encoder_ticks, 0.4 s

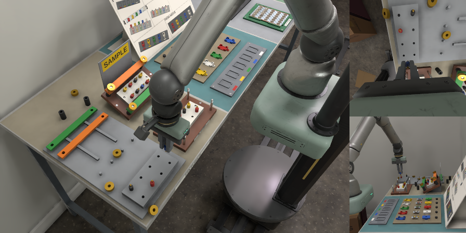R joints -50 35 19 101 -15 46 -14, 273 474 96, 1 1 -100, 100 -1 1, 11. Torso joints 499. Base. Camera 18 841 755, 34 -54 -77, -84 -55 2
1485,2446,2265,3195,1875,2572,1892,11,499,0,0,2048

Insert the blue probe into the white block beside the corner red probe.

1609,2332,2273,3415,1889,2465,1800,7,499,0,0,2048
